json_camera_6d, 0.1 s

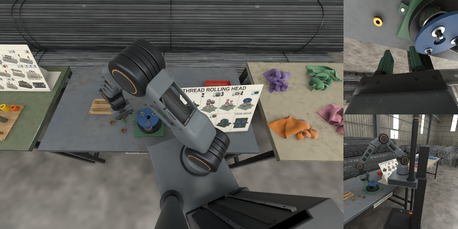R -237 25 730, 15 65 74, 85 -47 25, 40. Base. Head -20 63. Camera 800, 0 -46 -89
{"arm": {"position": [-0.237, 0.025, 0.730], "rotation": [-0.514, -0.590, 0.623, 0.845, -0.474, 0.248], "gripper": 0.040}, "base": [0.000, 0.000, 0.000], "head": [-0.351, 1.095]}

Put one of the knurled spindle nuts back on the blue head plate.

{"arm": {"position": [-0.268, 0.047, 0.753], "rotation": [-0.820, -0.433, 0.374, 0.562, -0.735, 0.381], "gripper": 0.040}, "base": [0.000, 0.000, 0.000], "head": [-0.350, 1.092]}
